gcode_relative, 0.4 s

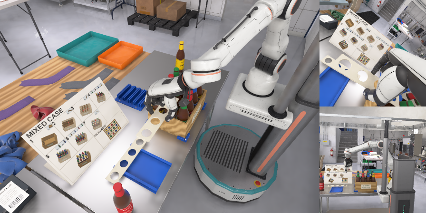R 396 562 263, 4 2 -100, 100 0 4, 32, tips 21 31 176, 22 105 178, 9 64 89, -15 60 80, -31 60 73. Base. Camera 137 1034 859, 34 -61 -71, -88 -48 0

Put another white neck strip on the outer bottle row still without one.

G91 G1 X-17.2 Y-95.0 Z12.1 A0.1 B-0.1 C0.3 S16.7
